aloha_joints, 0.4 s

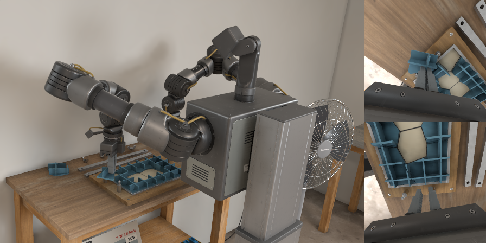R joints 110 11 -114 112 -65 10 93, 459 -84 84, 1 0 -100, 99 12 1, 17. L joints 113 32 -117 125 -67 8 31, 436 223 92, -1 0 -100, 51 -86 0, 3. Torso joints 711. Base. Camera -740 1078 808, 66 -67 -33, -69 -72 8
[1.969, 0.560, -2.045, 2.186, -1.171, 0.140, 0.534, 0.02, 1.912, 0.187, -1.983, 1.954, -1.126, 0.180, 1.615, 0.15, 0.711, 0.000, 0.000, 0.000]

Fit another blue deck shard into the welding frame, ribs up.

[1.890, 0.369, -1.978, 1.887, -1.204, 0.194, 1.362, 0.00, 1.947, 0.397, -2.136, 1.789, -1.095, 0.249, 1.134, 0.15, 0.711, 0.000, 0.000, 0.000]
